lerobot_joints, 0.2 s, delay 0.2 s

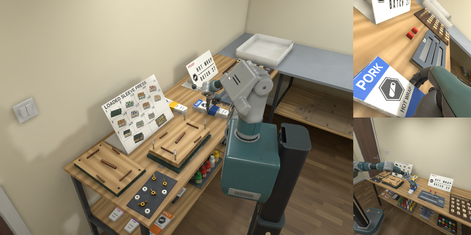R joints 21 97 -67 74 -114 52 -71, 244 -756 39, 0 0 -100, -32 -95 0, 67, tips 15 4 124, 24 87 125, 6 86 125, -10 40 65, -21 39 58. Torso joints 713. Base. Camera 112 685 1062, 19 -77 -61, -97 -24 0
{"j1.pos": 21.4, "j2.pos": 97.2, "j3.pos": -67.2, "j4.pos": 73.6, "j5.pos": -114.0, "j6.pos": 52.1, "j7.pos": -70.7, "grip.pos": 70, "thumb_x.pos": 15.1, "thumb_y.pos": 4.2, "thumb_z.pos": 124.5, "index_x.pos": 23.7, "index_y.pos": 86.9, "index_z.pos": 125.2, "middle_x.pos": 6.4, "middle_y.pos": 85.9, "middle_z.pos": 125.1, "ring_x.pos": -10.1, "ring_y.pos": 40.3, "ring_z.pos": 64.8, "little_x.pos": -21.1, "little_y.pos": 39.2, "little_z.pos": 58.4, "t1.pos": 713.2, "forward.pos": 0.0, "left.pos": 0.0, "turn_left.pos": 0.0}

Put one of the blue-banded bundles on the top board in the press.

{"j1.pos": 21.6, "j2.pos": 99.8, "j3.pos": -66.7, "j4.pos": 76.4, "j5.pos": -113.9, "j6.pos": 52.7, "j7.pos": -70.6, "grip.pos": 53, "thumb_x.pos": 16.0, "thumb_y.pos": 29.8, "thumb_z.pos": 122.8, "index_x.pos": 22.5, "index_y.pos": 73.1, "index_z.pos": 124.2, "middle_x.pos": 6.4, "middle_y.pos": 75.0, "middle_z.pos": 123.2, "ring_x.pos": -10.0, "ring_y.pos": 40.2, "ring_z.pos": 60.6, "little_x.pos": -20.1, "little_y.pos": 39.2, "little_z.pos": 55.4, "t1.pos": 713.3, "forward.pos": 0.0, "left.pos": -0.1, "turn_left.pos": 0.0}
